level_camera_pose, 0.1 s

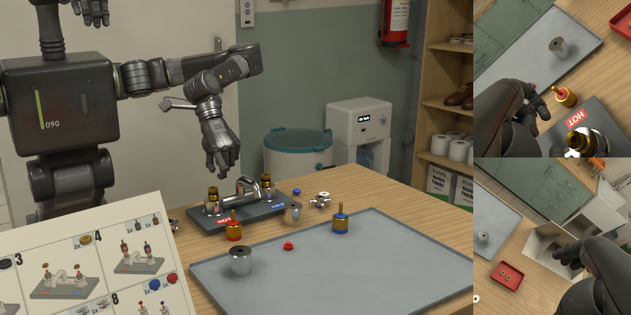R -283 62 1002, 0 100 0, 47 0 -88, 96, tips 15 -12 123, 21 106 124, 4 106 125, -13 107 122, -28 104 102. L -62 439 1074, 0 100 0, -42 0 91, 19, tips 17 -23 107, 17 -70 108, 7 -44 65, -10 -41 57, -22 -41 51. Camera 1402, -1 34 94, 100 4 0
R429515500500600500547500412096t500500500i500500500m500500500r500500500l500500500 L484610518500600500458500591019t500500500i500500500m500500500r500500500l500500500

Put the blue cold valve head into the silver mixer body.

R429515500500600499547500411096 L493606516500600500452500588021t500501500i500498501m500501507r500501505l500500503
